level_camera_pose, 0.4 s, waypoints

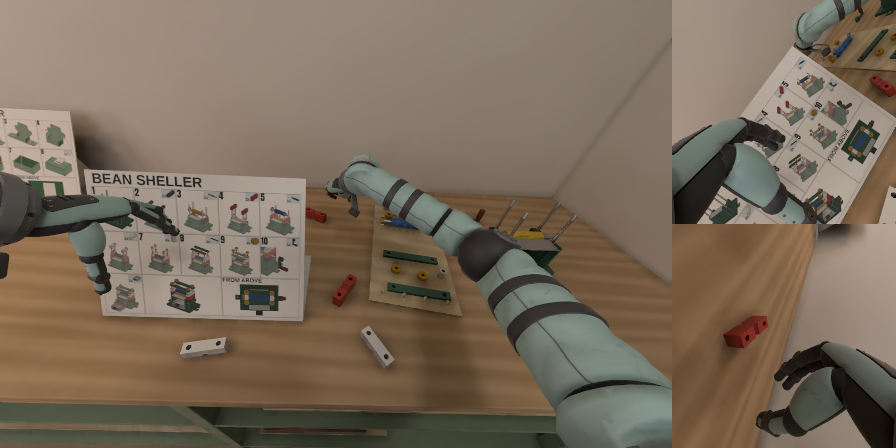R 37 380 603, 31 78 55, -87 0 49, 36, tips 13 15 105, 20 64 106, 5 64 106. L -253 234 210, 3 100 8, -27 8 -96, 81, tips 13 11 103, 21 -89 104, 5 -90 105. Base. Camera 476, 3 63 78, 100 -4 0
R509595401531578555413500549036t500500500i500500500m500500500 L437559302503600508473508404081t500500500i500500500m500500500 B500500500

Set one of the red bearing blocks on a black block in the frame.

R499598399531578555413500549055t500488500i500512500m500512500
